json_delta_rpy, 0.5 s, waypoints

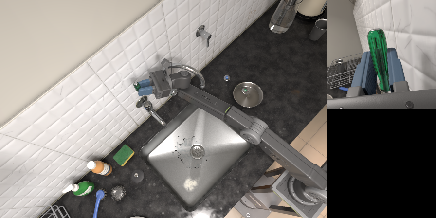R 687 237 1245, 35 88 31, 93 -36 0, 19. Camera 290 356 1914, 37 -17 -91, -67 -73 -14

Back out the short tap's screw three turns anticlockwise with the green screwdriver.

{"arm": {"position": {"x": -1.8, "y": 1.5, "z": 7.8}, "rotation": {"roll": 0.5, "pitch": -0.3, "yaw": -23.3}, "grip": 0.00}}
